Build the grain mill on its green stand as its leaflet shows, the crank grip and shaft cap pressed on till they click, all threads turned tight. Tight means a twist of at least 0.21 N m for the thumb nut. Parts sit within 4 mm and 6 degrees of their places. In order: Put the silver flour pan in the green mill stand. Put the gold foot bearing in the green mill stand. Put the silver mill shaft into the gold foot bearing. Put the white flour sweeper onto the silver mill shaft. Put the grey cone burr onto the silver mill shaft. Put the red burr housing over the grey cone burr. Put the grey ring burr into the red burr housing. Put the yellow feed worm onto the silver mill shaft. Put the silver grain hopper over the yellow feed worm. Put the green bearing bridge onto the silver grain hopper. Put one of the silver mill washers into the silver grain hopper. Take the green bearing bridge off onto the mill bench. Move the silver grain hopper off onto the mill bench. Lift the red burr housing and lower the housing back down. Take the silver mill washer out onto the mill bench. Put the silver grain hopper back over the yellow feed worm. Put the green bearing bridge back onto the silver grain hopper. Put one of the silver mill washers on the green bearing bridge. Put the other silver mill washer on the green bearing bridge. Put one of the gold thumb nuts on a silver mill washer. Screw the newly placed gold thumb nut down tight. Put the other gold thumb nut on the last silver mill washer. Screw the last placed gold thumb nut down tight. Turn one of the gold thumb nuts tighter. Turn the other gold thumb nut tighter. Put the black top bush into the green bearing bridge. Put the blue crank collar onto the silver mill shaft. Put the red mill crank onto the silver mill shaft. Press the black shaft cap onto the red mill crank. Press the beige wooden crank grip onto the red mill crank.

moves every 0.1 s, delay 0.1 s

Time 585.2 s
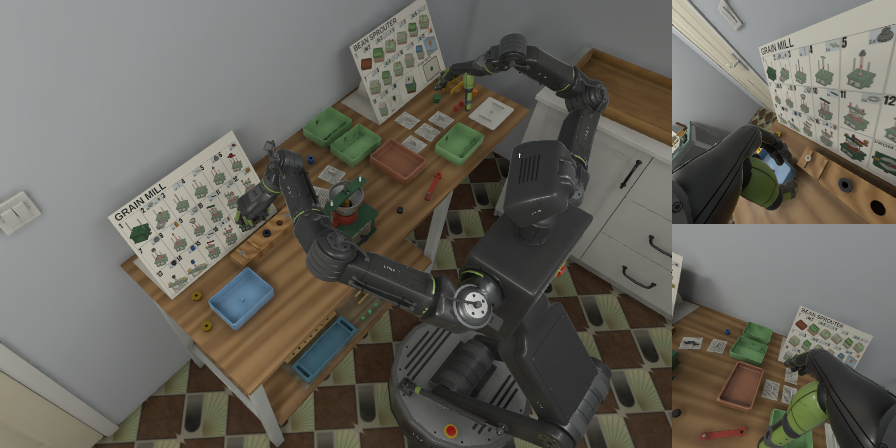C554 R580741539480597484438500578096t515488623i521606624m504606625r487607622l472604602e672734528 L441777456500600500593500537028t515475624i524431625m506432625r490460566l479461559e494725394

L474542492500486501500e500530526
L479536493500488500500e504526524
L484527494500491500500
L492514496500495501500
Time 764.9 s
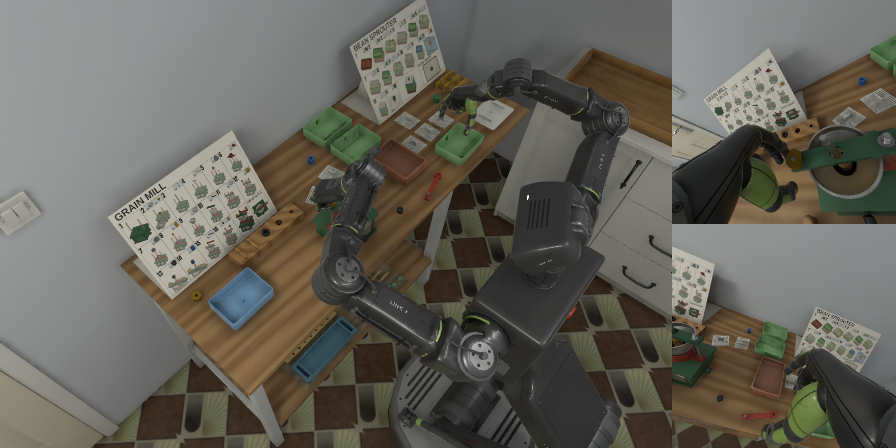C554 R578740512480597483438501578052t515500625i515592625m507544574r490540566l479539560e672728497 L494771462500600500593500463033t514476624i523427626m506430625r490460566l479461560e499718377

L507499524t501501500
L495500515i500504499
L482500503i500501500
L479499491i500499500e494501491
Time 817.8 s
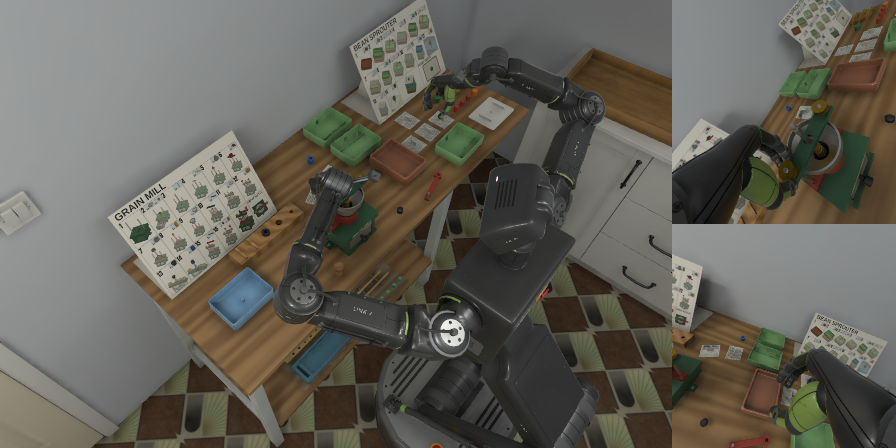C554 R566741525480596483438501578032t515523625i524571625m506571625r490541566l479539560e661728509 L493770467500600500522500402020t516472624i524437625m506437625r490459557l478459551e478726369

L500499498500530500500
L500499498500519499500t500480494r499498499
hold
L501499498500501500500
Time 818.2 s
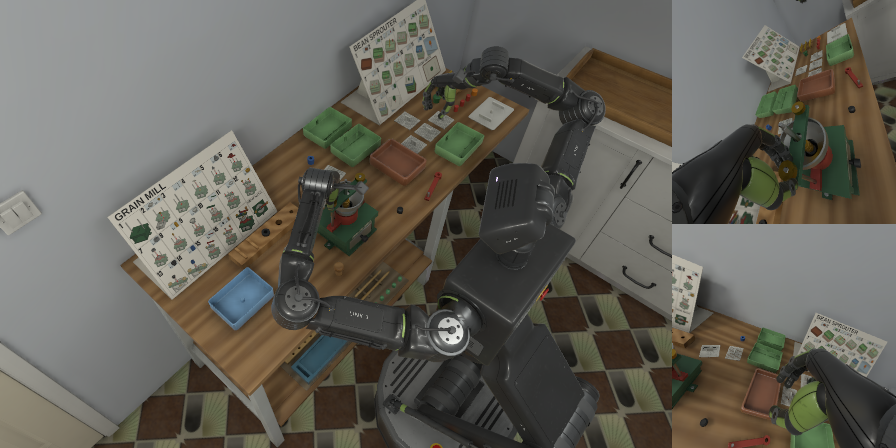C554 R566741526479596483438501578032t515523625i524571625m506571625r490541566l479539560e661728509 L493770467501600500488500401020t516473624i524438625m506438625r490457556l478458551e476732369

hold
L500499498t500484496i499509498m500508497
Lt500495499i500503499m500503499
Lt500501500i500499500m500499500
Lt500503500i499497500m500497500
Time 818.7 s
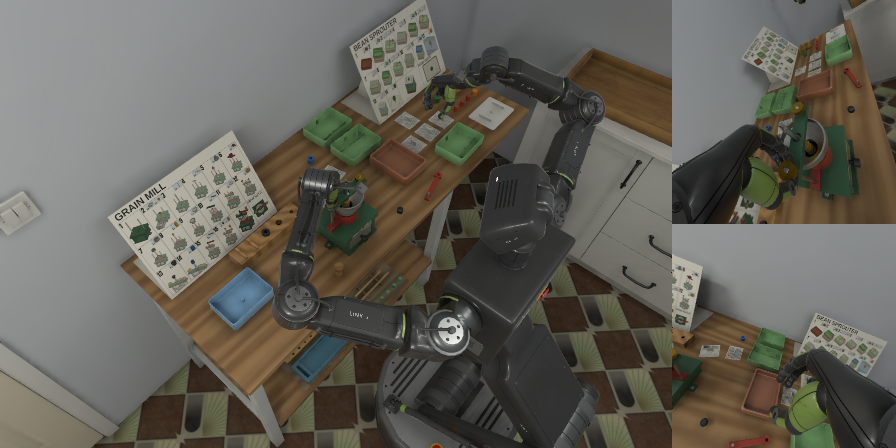C554 R566741525480596483438501578032t515523625i524571625m506571625r490541566l479539560e661728509 L493770467500600500488500401022t515473624i525437626m506437626r490457555l478458551e476732369

Lt500505500i499495500m500495500
Lt500506500i499492500m500492500r500502504l500502504
Lt500502500m500494500l500501503
Li500497500m500497500r500502507l501502506
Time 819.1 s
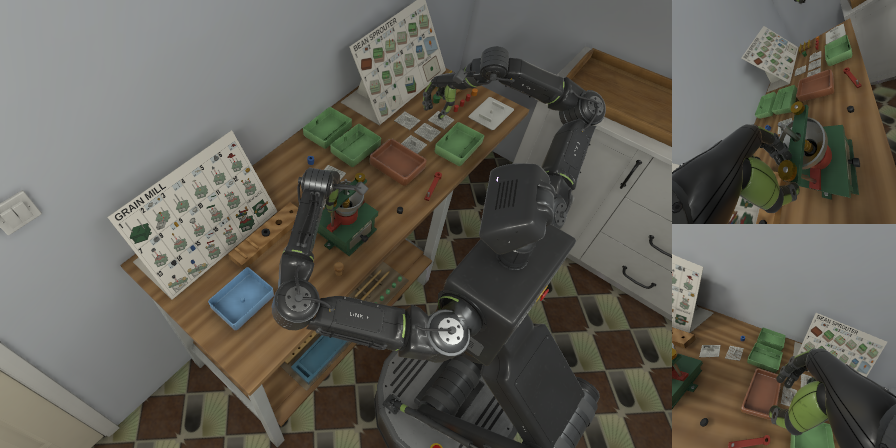C554 R566741525480596483438500578032t515523625i524571625m506571625r490541566l479539560e661728509 L493770467501600500488500401034t515479624i523430626m506429626r490458558l478459553e476732369

Lr500500504l501500503
Lm500501500r500500502l500500503
Li500501500r500500502l500500502
hold
Lr500500502
L500499499501497500500r500500502l501500501
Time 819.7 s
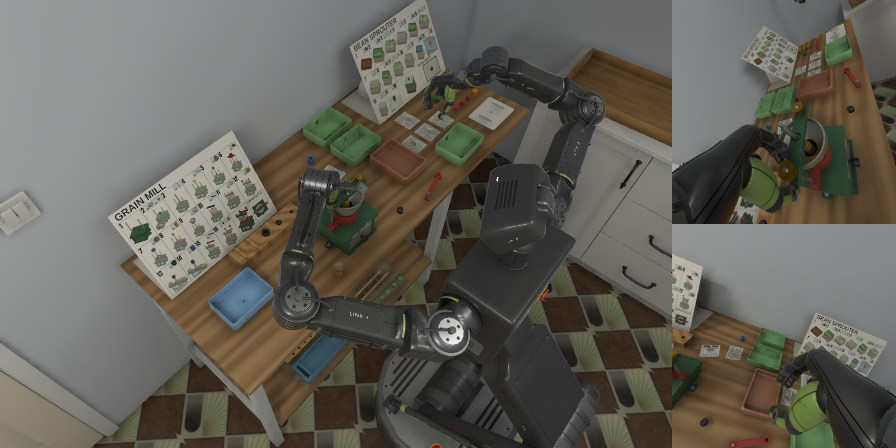C554 R566741525480596483438501578032t515523625i524571625m506571625r490541566l479539560e661728509 L493771467501600500488500401034t515478624i523429626m506429626r490459564l478460558e476732369

L500499499500482500500e503487497
L500499498500466500500r500501501
L501498498500459500500l500501501
L501499499500457500500
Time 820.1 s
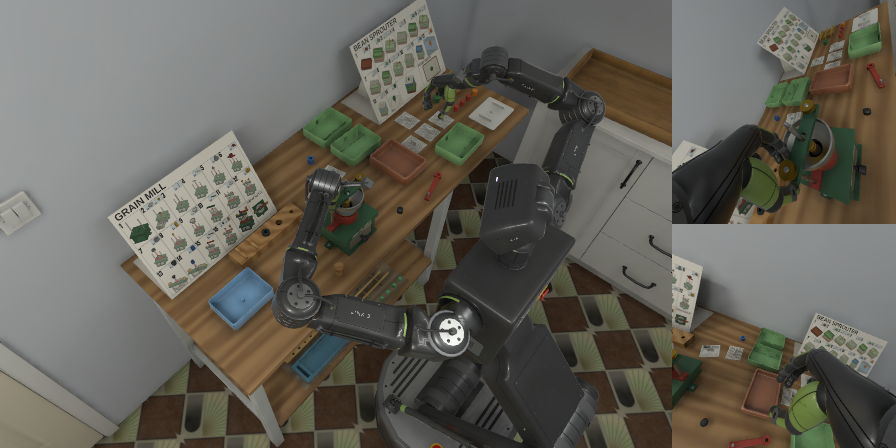C554 R566741525480596483438501578032t515523625i524571625m506571625r490541566l479539560e661728509 L493771467501600500513500401034t515478624i523429626m506429626r490459566l479460559e477727368

L500499499500457500500
L500498499500460501500e514479524
L500498499500475501500
hold
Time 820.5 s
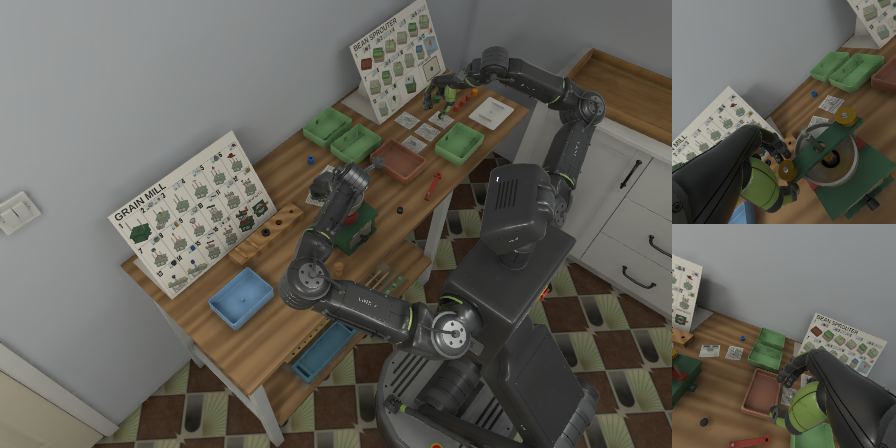C554 R566741525479596483438501578032t515523625i524571625m506571625r490541566l479539560e661728509 L493771467501600500563499423034t515478624i523429626m506429626r490460566l478461560e482719376

hold
L499499498500500500500
Lt500496500i500506500m500506500
hold
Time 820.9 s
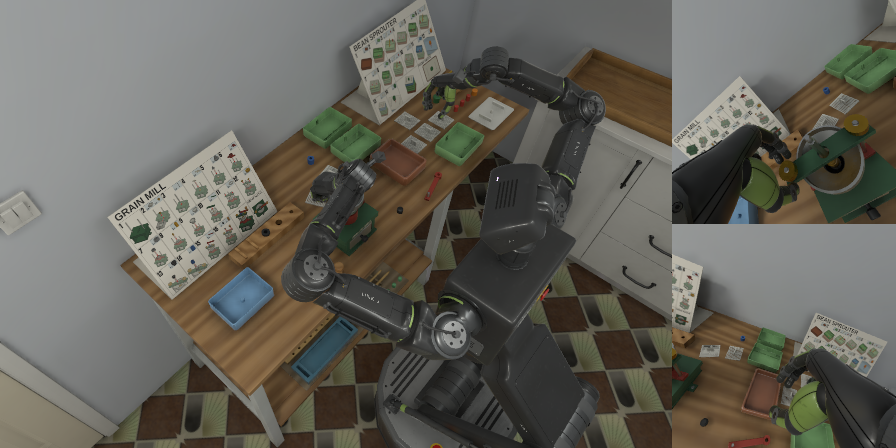C554 R566741525480596483438501578032t515523625i524571625m506571625r490541566l479539560e661728509 L493770467500600500574500433034t515478624i523429626m506429626r490460566l478461560e483717377

Lt500496500i500507499m500506499
Lt500496500i500506499m500506499
Lt500501500i500503500m500505500
Lt500496499m500501499
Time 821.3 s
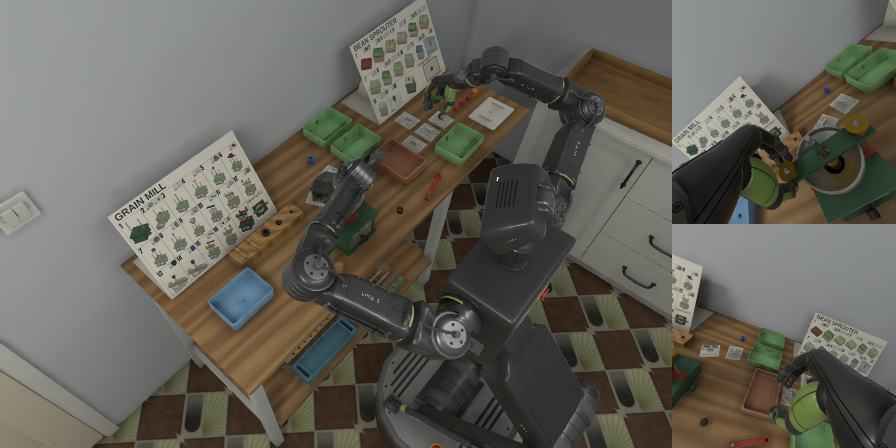C554 R566741525480596483438501578032t515523625i524571625m506571625r490541566l479539560e661728509 L493770467500600500574500433024t515474624i524436625m506436625r490460566l478461560e483717378

L501499498t501487497i499505498m500504498r500499498l501499498
Lt502480494i499509497m500508496r500500497
Lt501485496i499507497m500507497l501500497
Lt501485496i499509497m499508497r500500497l501500497
Lr500500497
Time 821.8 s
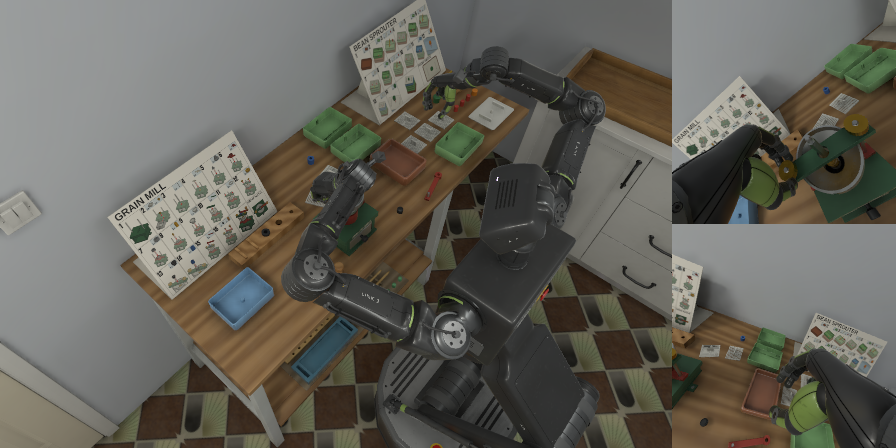C554 R566741525480596483438501578032t515523625i524571625m506571625r490541566l479539560e661728509 L493770467500600500574500433021t515472624i524437625m507436625r490460564l479461558e483717378

Lr500500497l500500498
Li498508498r500500497l500500498
L500499498500502500500
L500499498500513500500r500499497l500499498
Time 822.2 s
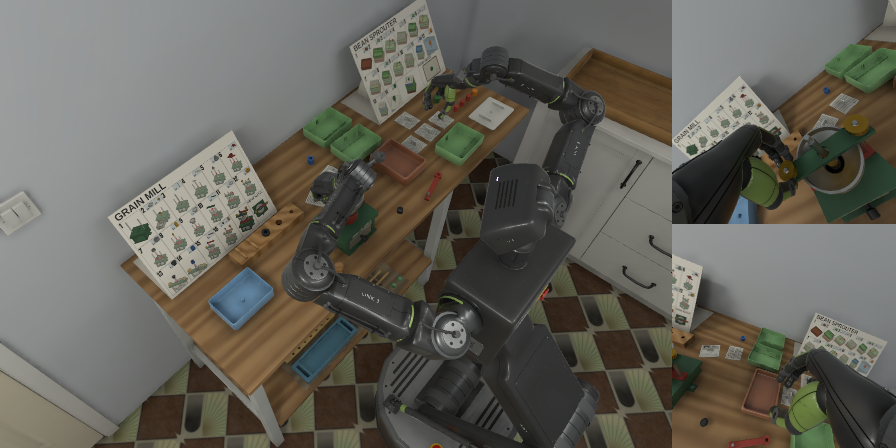C554 R566741525480596483438501578032t515523625i524571625m506571625r490541566l479539560e661728509 L493770467500600500574500433020t515472624i524437625m506437625r490460560l479461555e483717378

L500499498500525499500
L500499498500531499500e491513481
L500499498501532500500t500485496i499509497m500508497r500499499l500499499
L501499499501532500500t499482495i498510497m500509497
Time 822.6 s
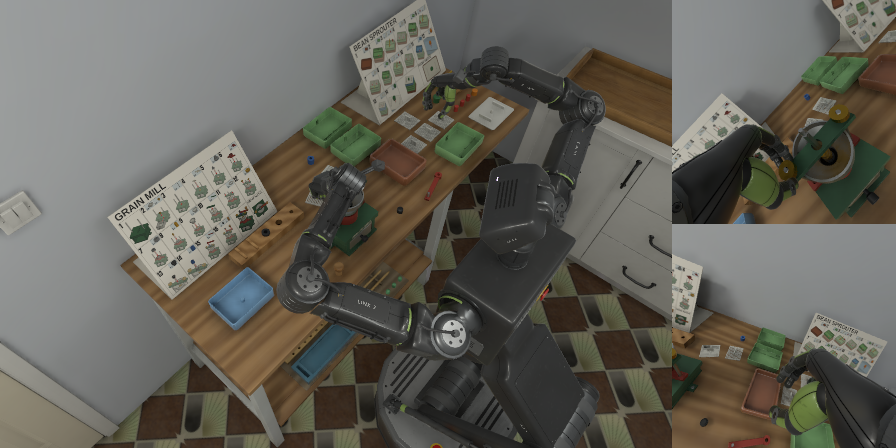C554 R566741525480596483438501578032t515523625i524571625m506571625r490541566l479539560e661728509 L493770467501600500550499414020t517472624i524437625m506437625r490459557l478460552e480721372

L501499499500532500500t499480494i498512496m500510496r500499499l500499499
L500499498500532500500t499479493r500499499
L500499498501530500500
L500499498501519500500r499499499
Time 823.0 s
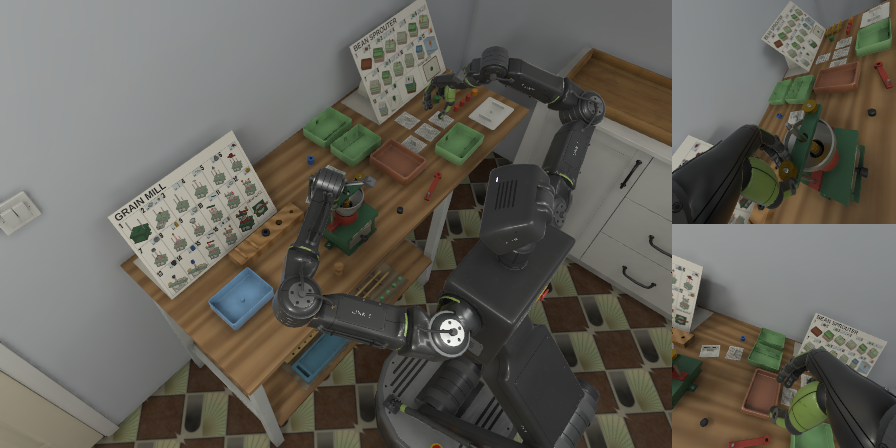C554 R566741525480596483438500578032t515523625i524571625m506571625r490541566l479539560e661728509 L493770467500600500511500401020t517472624i523437625m506437625r490458557l478458551e477729368

L500499498500507500500e500500502
hold
hold
hold
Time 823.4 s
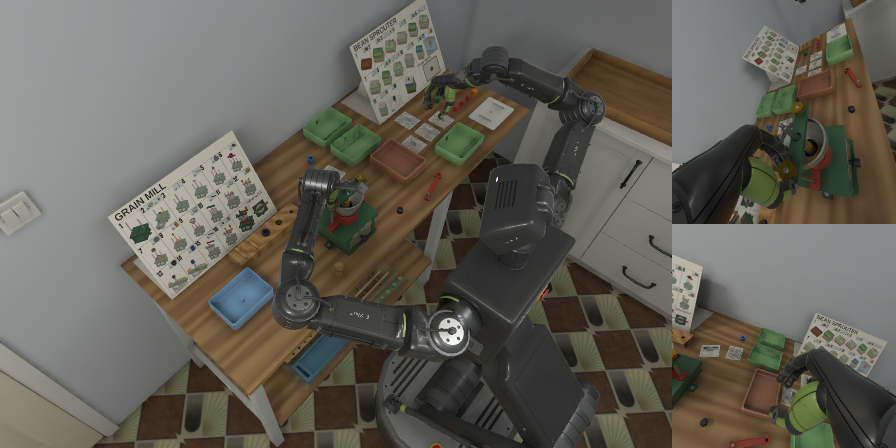C554 R566741525479596483438500578032t515523625i524571625m506571625r490541566l479539560e661728509 L493770467500600500488500401020t517471624i524437625m505437625r490457556l478458551e476731369

hold
Lt498480493m500511495
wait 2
Lt499490497i499506498m500505498
Lt501500500i500500501m500500501
Lt500502500i500498500m500498500
Lt500504500i500496500m500496500
Lt499505500i500493499m500493499r500501502l500501501
L499499498t499504500r501503503l500500503
Lt499502500i500497500m501497500r500502506l500501504
